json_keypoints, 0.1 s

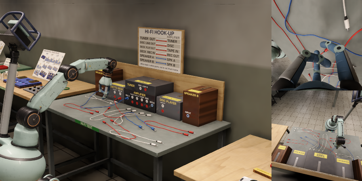R 568 32 80, -21 10 -97, 59 -78 -21, 29, tips 0 28 102, 17 10 147, -16 9 146. Base. Camera -935 -1950 745, 66 71 -24, 73 -68 0
{"arm": {"points": [593.1, 19.8, 196.2, 553.8, 51.3, 84.6, 582.4, 13.4, 74.4], "thumb": [0.0, 28.4, 102.5], "index": [16.8, 9.7, 146.9], "middle": [-16.4, 9.5, 146.1]}, "base": [0.0, 0.0, 0.000]}

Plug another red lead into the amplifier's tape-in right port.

{"arm": {"points": [581.0, 23.7, 195.7, 533.2, 42.6, 84.7, 571.9, 16.1, 73.9], "thumb": [0.0, 28.3, 102.3], "index": [16.6, 9.8, 146.1], "middle": [-16.4, 9.5, 146.2]}, "base": [0.1, 0.0, 0.000]}
